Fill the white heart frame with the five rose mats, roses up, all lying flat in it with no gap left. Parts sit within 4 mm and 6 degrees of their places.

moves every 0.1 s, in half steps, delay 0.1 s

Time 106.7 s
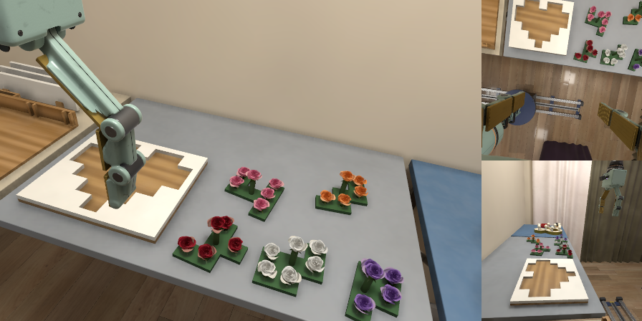C537 R451558319500600500596500472176e371393287

hold
B500498502
B500492506
B500485512
B500477518
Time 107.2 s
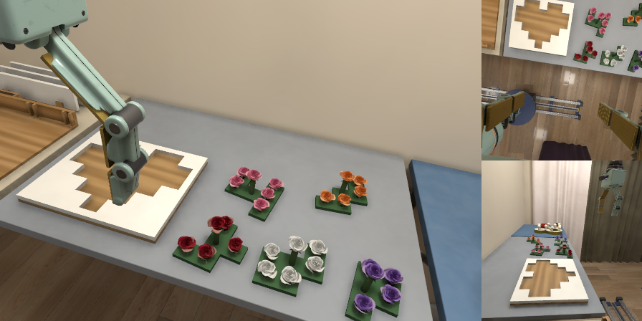C537 R452558320500600500596500473176e371393287

B499469524
B498462529
B497455534
B496449539
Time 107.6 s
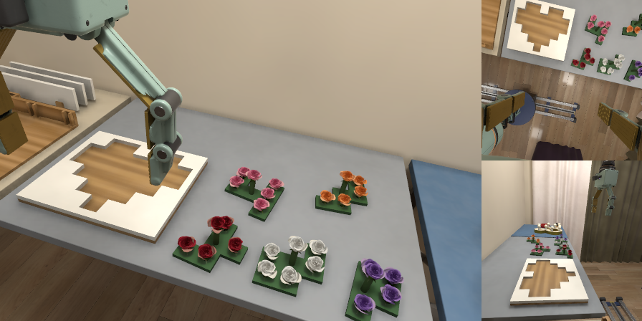C537 R460558328500600500598500481176e380393289

B494444543
B491440546
B489436549
B486433551
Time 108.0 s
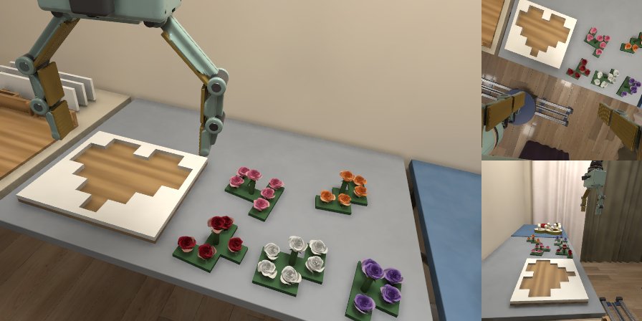C537 R472558341500600500600500494176e397393292

B483432552
B480432553
B477433554
B475435553
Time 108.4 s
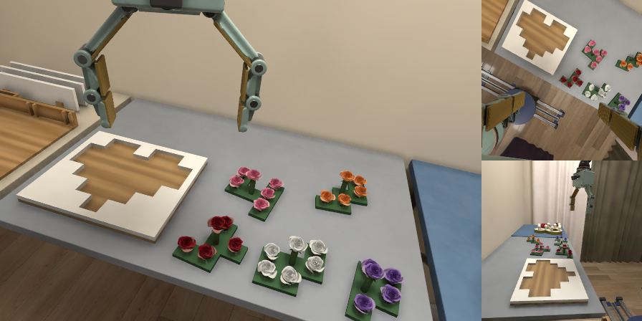C537 R483558353500600499599500510176e417393294

B473438550
B472442548
B472446546
B472452543
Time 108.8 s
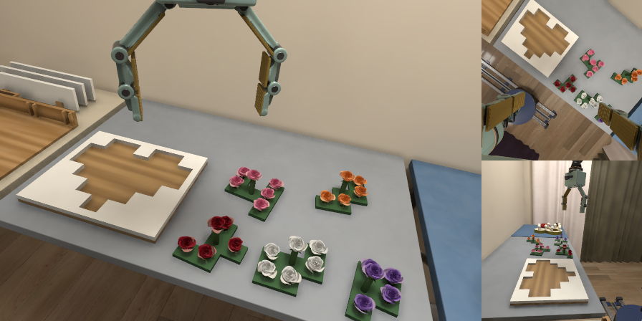C537 R490558361500600499597500523176e435393294

B473458538
B476464534
B479470529
B482476524
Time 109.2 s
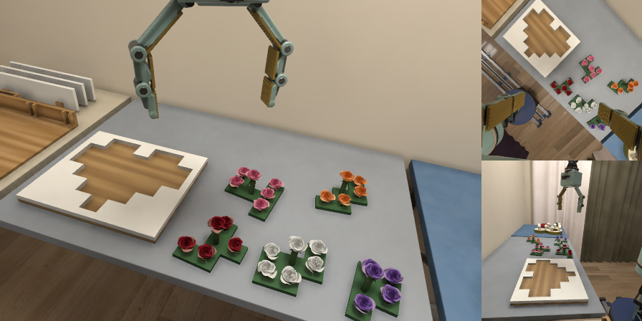C537 R494558367500600500593500536176e447393293

B486482517
B491488511
B496495506
hold
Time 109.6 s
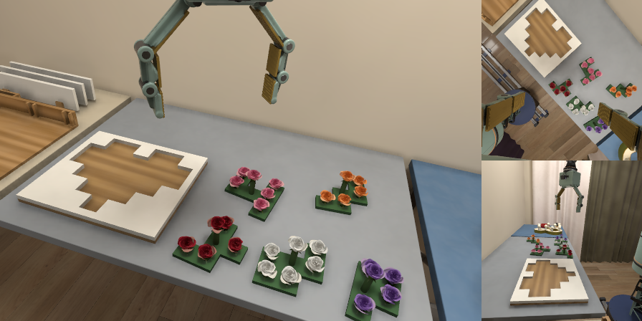C537 R495558369500600500592500540176e453393293

hold
hold
hold
hold
R506500497500500500460
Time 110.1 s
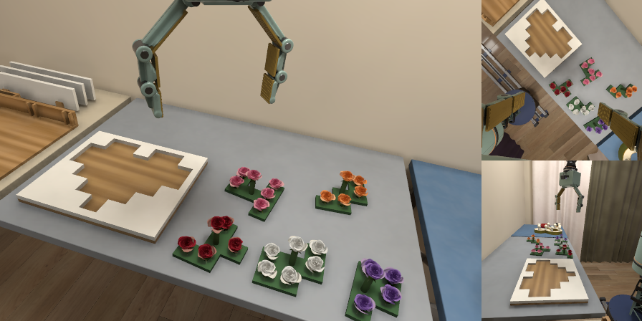C537 R495558369500600500592500540176e453393293

R515500494500500500460
R539500488500500500460
R564500479500500500460
R593500470500500500460
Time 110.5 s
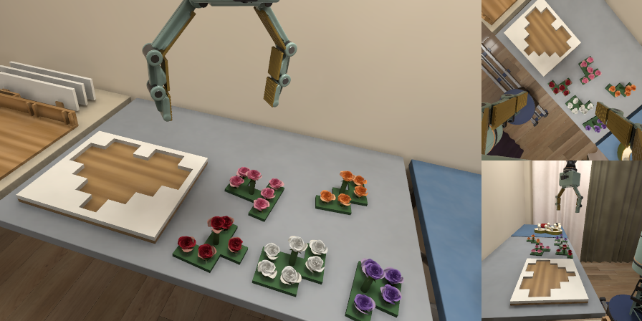C537 R499558367500600500592500540160e455393292

R611502464500500500460
R623512461500500500460
R626524457500500498460
R628546458500500496460
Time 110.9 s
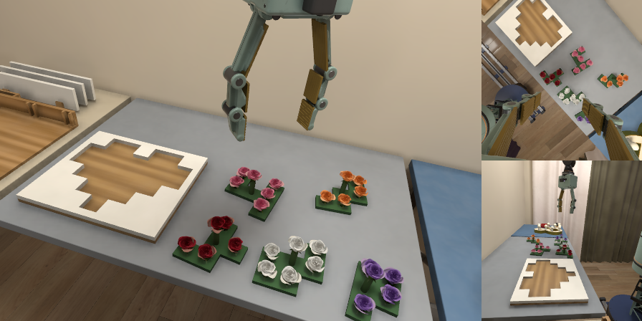C537 R521559360498600500591501540103e468397290

R628570458500500496470
R628590458
R626598459
R617602462
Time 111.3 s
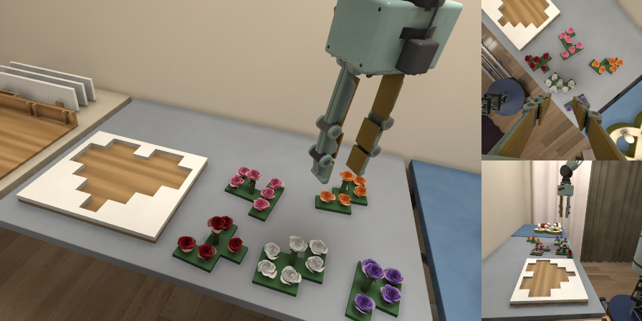C537 R549572351497600500591502541058e488408291

R603604467
R576602476
R549598485
R523588492
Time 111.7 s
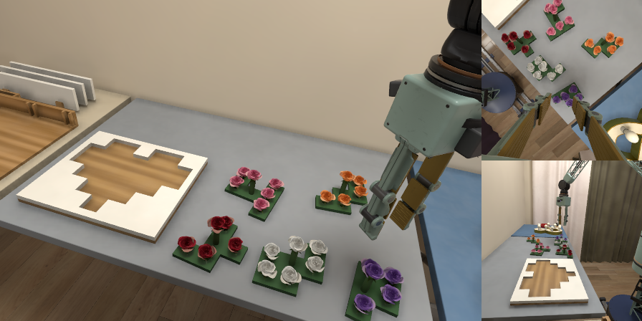C537 R571594344497600500591503541058e509425294

R508570497
R498542500
R498522502
hold
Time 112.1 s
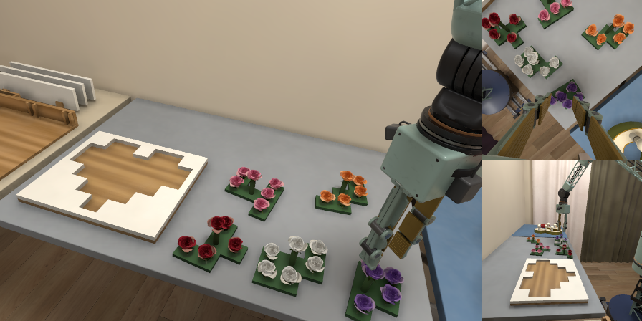C537 R574609343499600500591501540058e515434297

hold
R498500500
hold
hold
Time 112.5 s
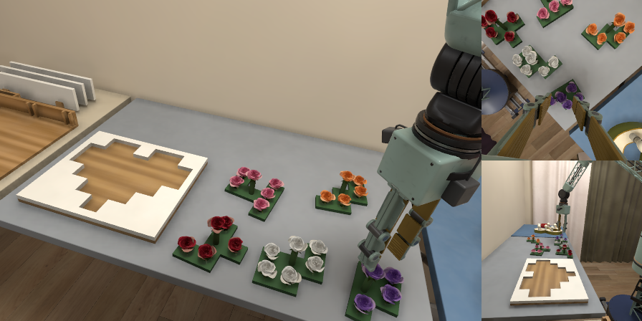C537 R574610343500600500591500541058e515434298

hold
R500508500
R500520498
R500536498
R498546500
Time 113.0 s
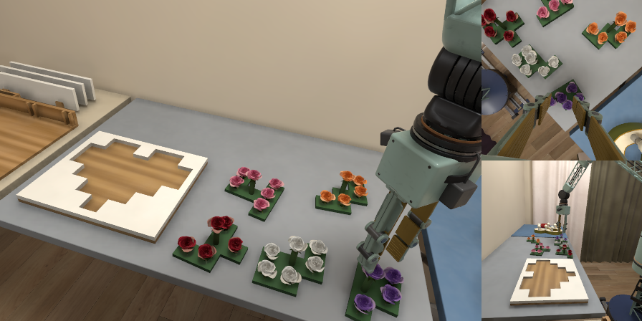C537 R574612343500600500591500541058e516435298

R498548500
R500542500500502498500
R500528500
R500516500500500500500
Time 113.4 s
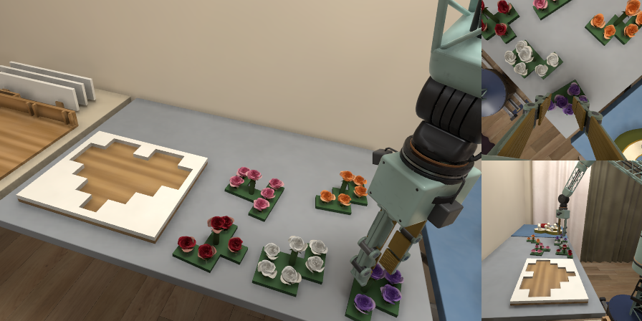C537 R574621343500600500591500540058e519441301

hold
hold
hold
R500500500500500500477
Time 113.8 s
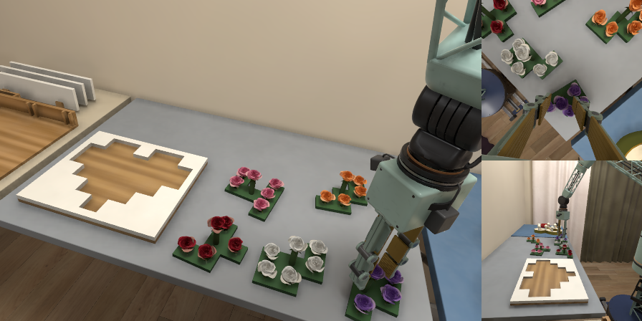C537 R574624343500600500592500540058e520443302

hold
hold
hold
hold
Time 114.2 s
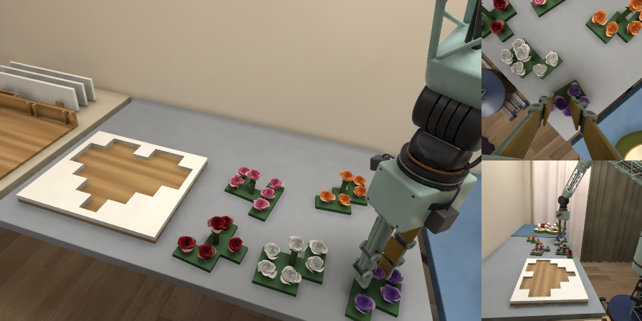C537 R574624343500600500592500540038e520443302

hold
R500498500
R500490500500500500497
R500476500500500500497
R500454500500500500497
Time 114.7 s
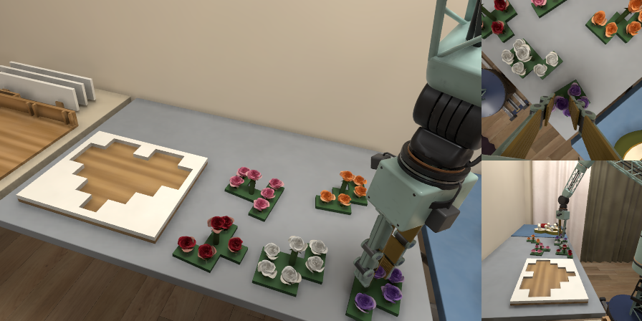C537 R574622343500600500592500540038e520442302

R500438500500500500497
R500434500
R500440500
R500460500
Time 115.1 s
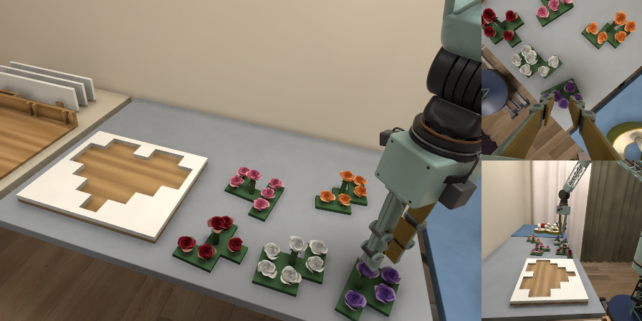C537 R574611343500600500592499540039e515434298

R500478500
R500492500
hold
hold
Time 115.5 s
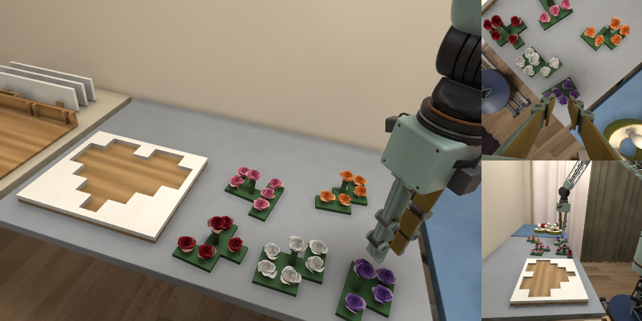C537 R574605343500600500592500540035e513430296

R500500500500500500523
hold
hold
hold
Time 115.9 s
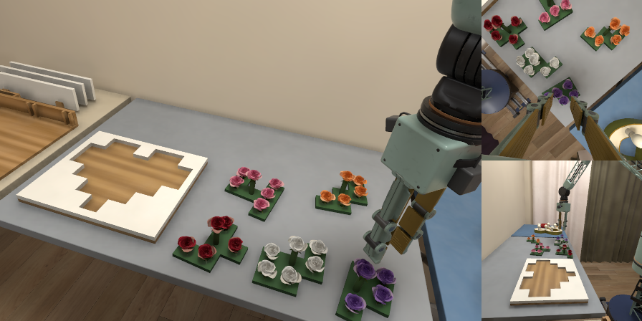C537 R574605343500600500592500540055e513430296

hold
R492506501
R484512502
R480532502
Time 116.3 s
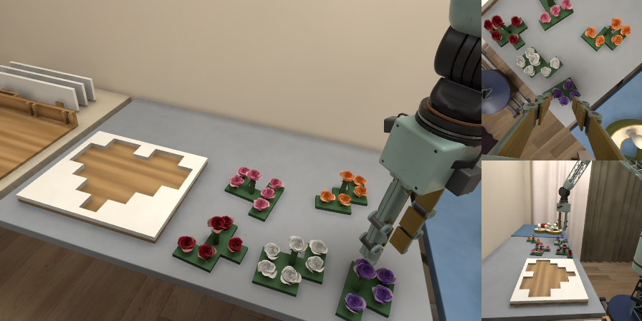C537 R573605343500600500592500540058e513430296

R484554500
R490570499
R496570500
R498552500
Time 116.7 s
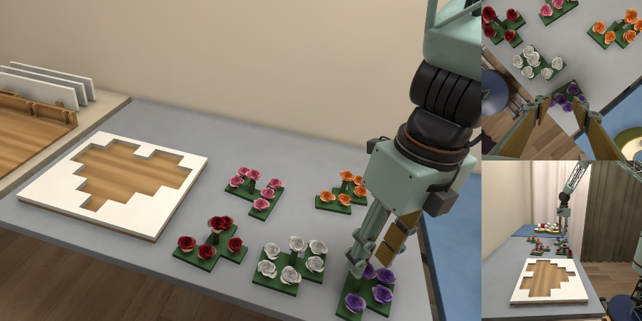C537 R570617343500600500592500540058e515436300

R500530500
R500512498
hold
hold
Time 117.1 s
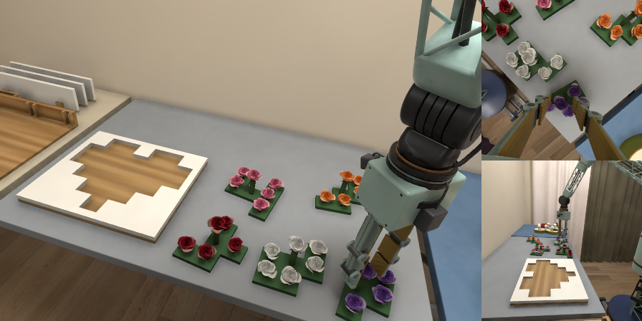C537 R570624343500600500592500540058e518441302

R500498500500500500477
hold
hold
hold
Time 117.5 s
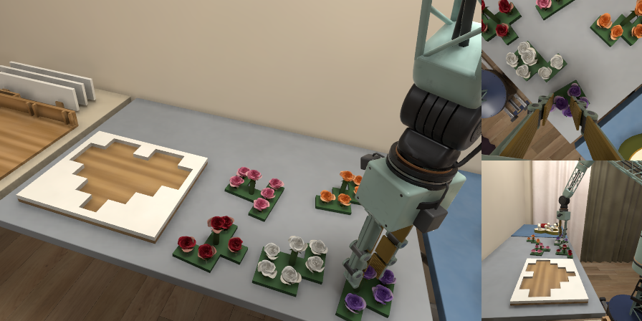C537 R570624343500600500592500540039e518441302

hold
R500492500
R500482500
R500462500
R500442500
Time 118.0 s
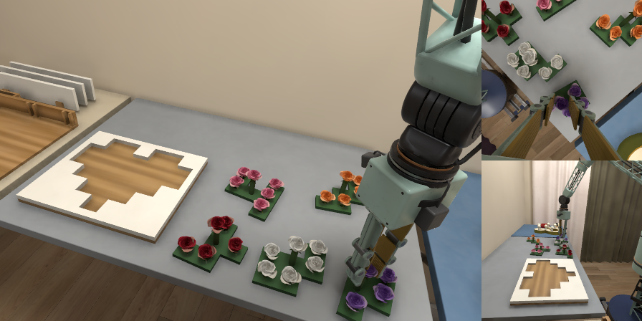C537 R570622343500600500592500540038e517440302

R500432500
R500434500
R500454502
R500472500
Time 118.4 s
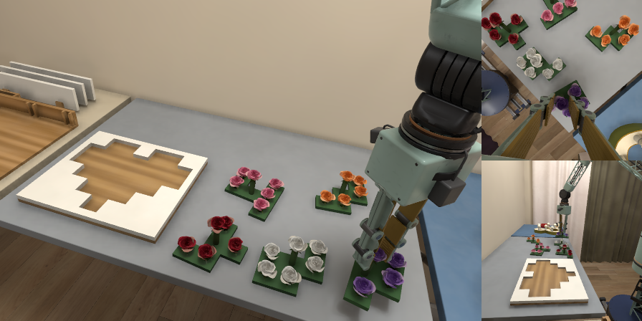C537 R570609343500600500592500540038e512431298

R502488500
hold
R500498500
hold
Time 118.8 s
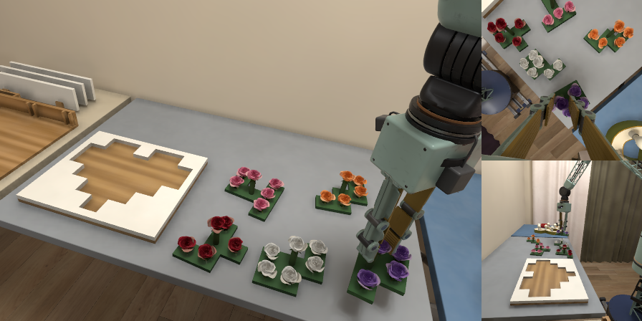C537 R570605343500600500592500540038e511429297

hold
R496490502500502500500
R491478507500506500500
R472460517500514500500
R451450531500526500500
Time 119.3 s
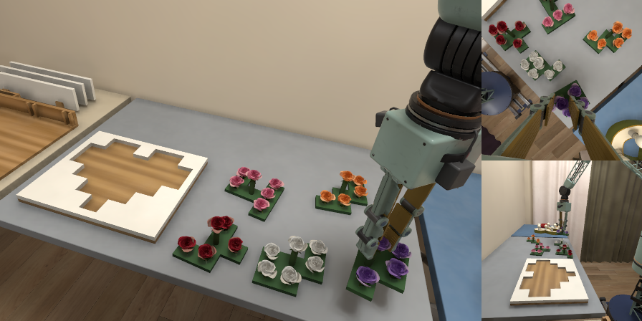C537 R569602344500600500592500538038e510427296

R426460546500540500500
R406482558500550500500
R394498567498556500500
R391500570498560502500
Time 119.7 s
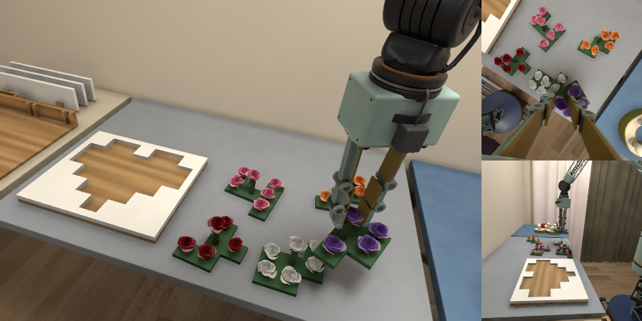C537 R554595353501600500599499511038e498420300

R391500570500560502500
R390500568502560502500
R387498568502560504500
R389500570502560504500
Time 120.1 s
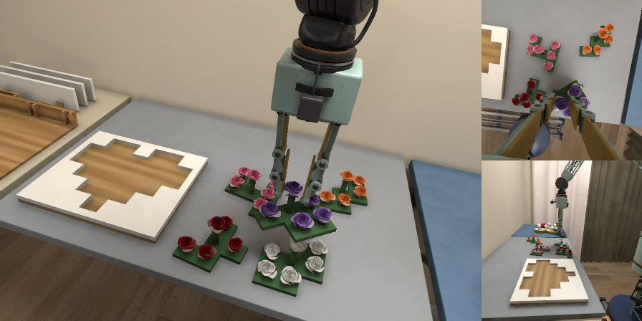C537 R530595368502600499594498466038e483418310

R391500572502560504500
R389500570502560504500
R389500570502562504500
R391502570502560502500
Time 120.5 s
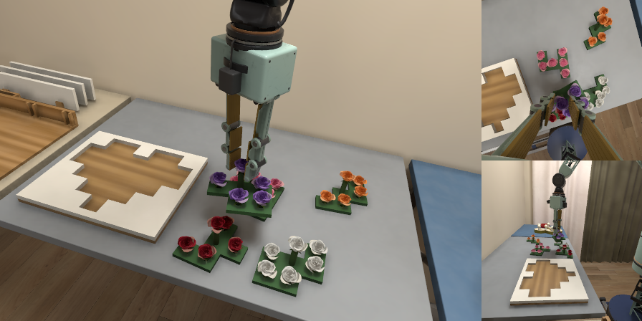C537 R506595383501600499569499428038e469417319

R391500570502560502500
R389500572502560504500
R389500570502560504500
R391500570502560504500
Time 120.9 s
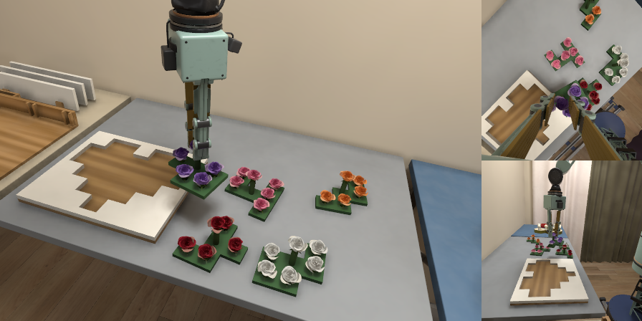C537 R482595398502600499529499404038e454419328

R389500570502560504500
R389502570502560504500
R389502570502560502500
R391500570502560502500
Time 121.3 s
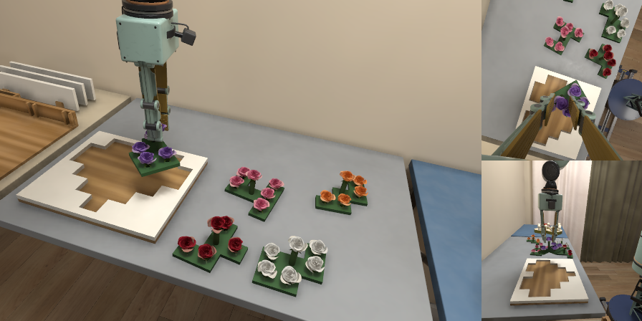C537 R458595413501600499484499401038e439423336

R391500572502560502500
R391500572504560504500
R396500567504556504500
R406504560502552502500
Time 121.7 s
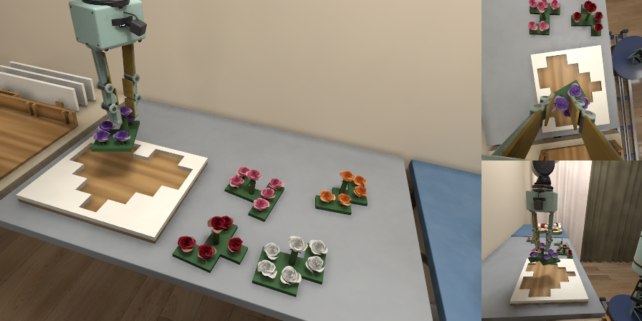C537 R433594428501600499442500419038e424429344

R429514548502540502500
R451530531504526504500
R476544517504514504500
R493556507
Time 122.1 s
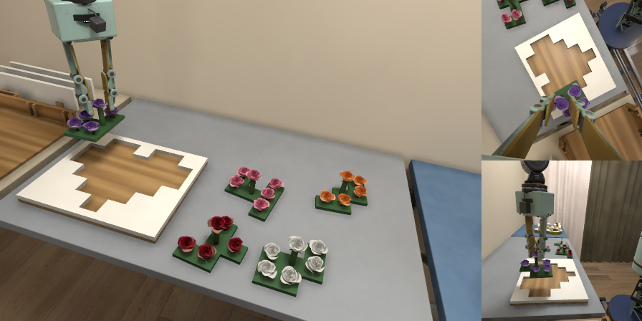C537 R417598438501600499420500440038e414436350

R500550502
R502530500502500502500
R502510500
hold
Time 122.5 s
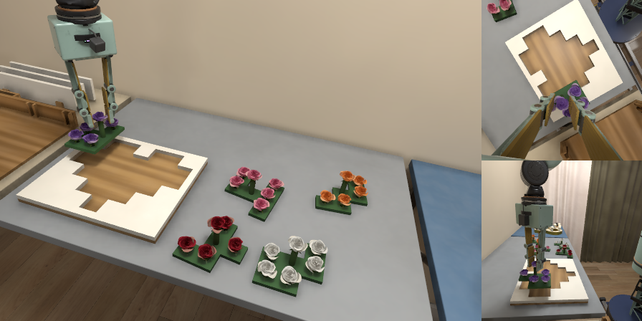C537 R416607439500600500418500442038e414441354

hold
R500500500
hold
R500500500
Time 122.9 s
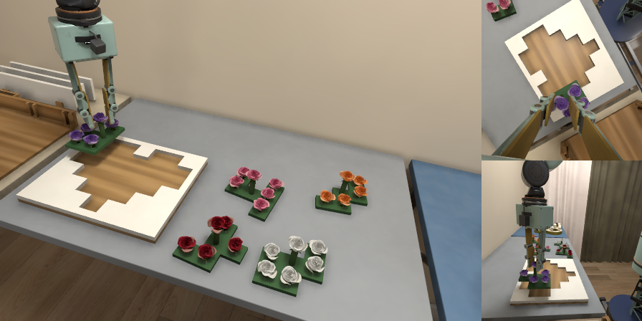C537 R416608439500600500418500442038e414441354

R500502500
R502510498
R502518498
R502526500
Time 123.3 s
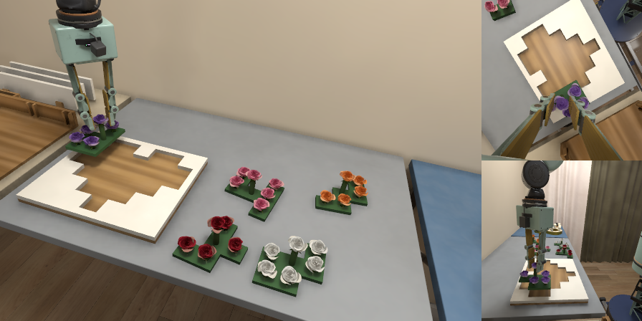C537 R416609438500600500418500442038e415442354

R500530500
R500532498
R500528498
R500522500
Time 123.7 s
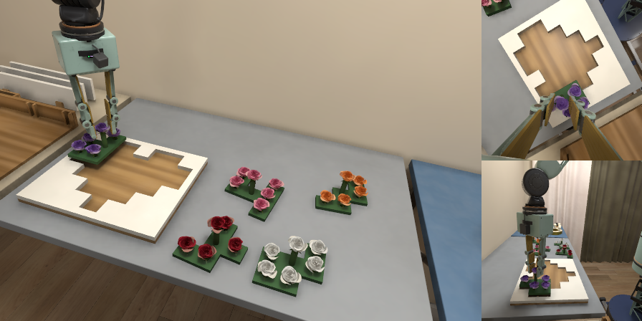C537 R416616438500600500418500442038e415445356

R500518500
R500516500
R500512500
R500508500
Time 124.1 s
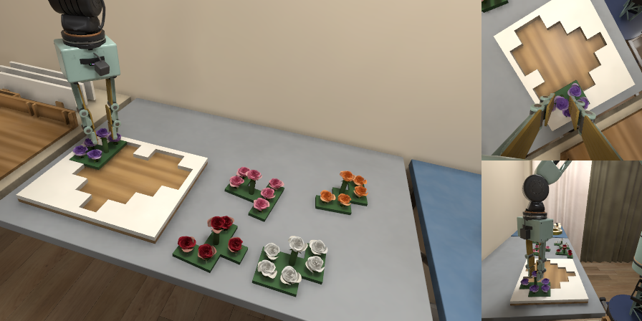C537 R416620438500600500418500442038e415448358

hold
R500502500
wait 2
R500500500500500500520
hold
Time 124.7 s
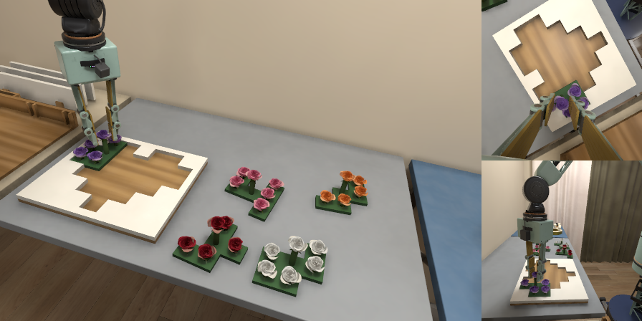C537 R416621438500600500418500442038e415449359

hold
hold
hold
hold
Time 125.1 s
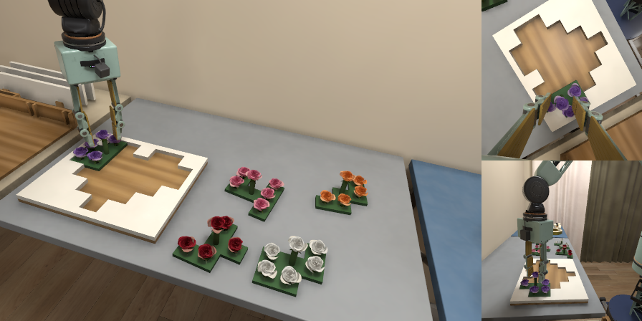C537 R416621438500600500418500442058e415449359

R500496500
R500484500
R500468500
R502444500
R506434495
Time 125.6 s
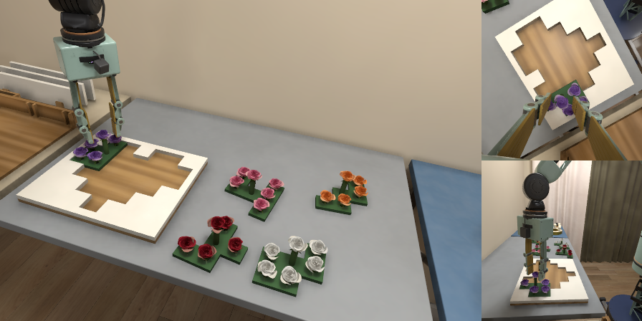C537 R416618438500600500418500442058e415447357

R517450488
R534478476498498500500
R560496460498496500500
R579498447498494500500
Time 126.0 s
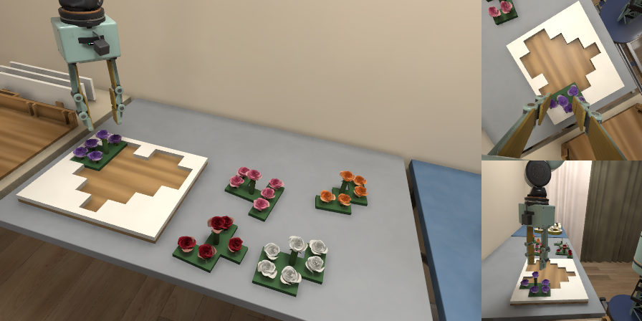C537 R420607436500600500419500442058e417439352

R596498438500494500500
R601500431498494500500
R605498427498494500500
R605500431498494498500
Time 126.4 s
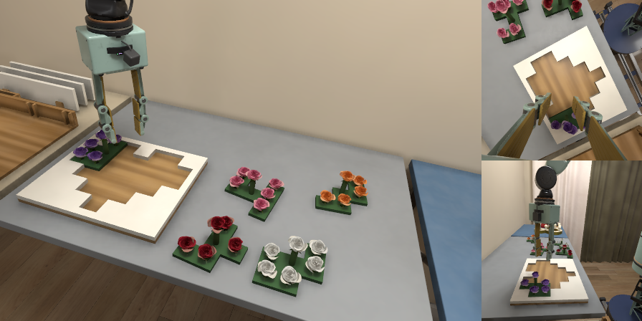C537 R439607423499600501421500438058e430432346

R605500429498494498500
R603500431498494498500
R605500431498494498500
R605502429496494498500
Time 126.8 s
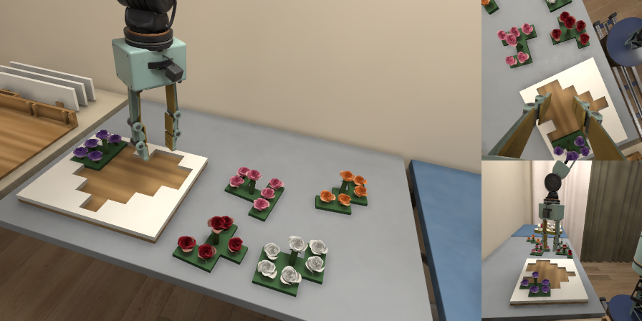C537 R462607408499600502424500435058e445427339

R605500429496494498500
R603498431498494496500
R603500431498494496500
R603500431498494496500
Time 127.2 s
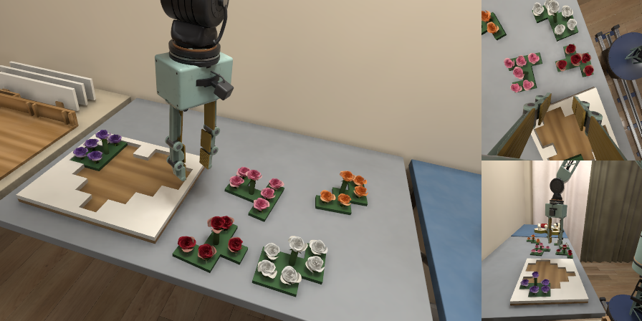C537 R485607392499600501428500431058e460424331

R607502430498494496500
R605500429498494498500
R605500429498494498500
R605500431498494496500
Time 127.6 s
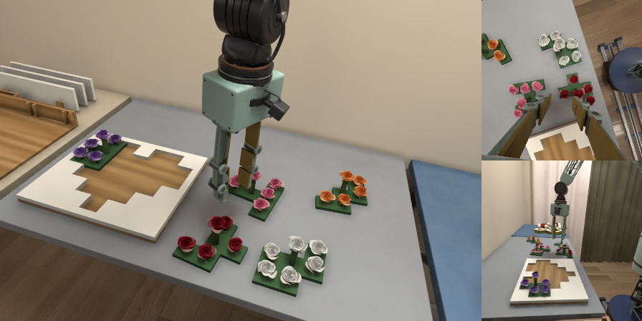C537 R508607377499600501431500428058e475423321

R602500433498494496500
R596500438496494496500
R579500447
R558502462498496496500
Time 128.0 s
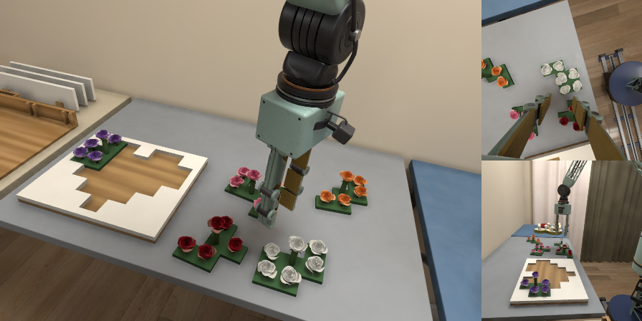C537 R530607362499600501435500424058e490423312

R534506476
R517512490
R506516499
R500516502
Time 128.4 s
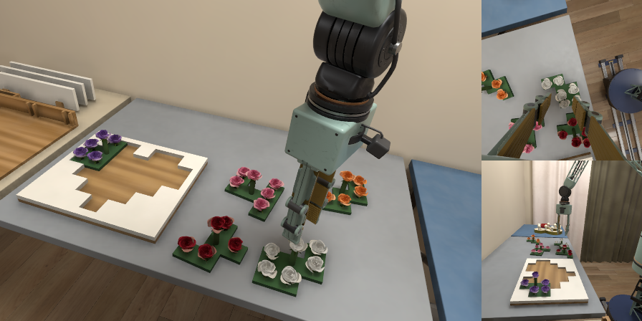C537 R539608356499600501436500423058e495425308

hold
R500502500
hold
hold
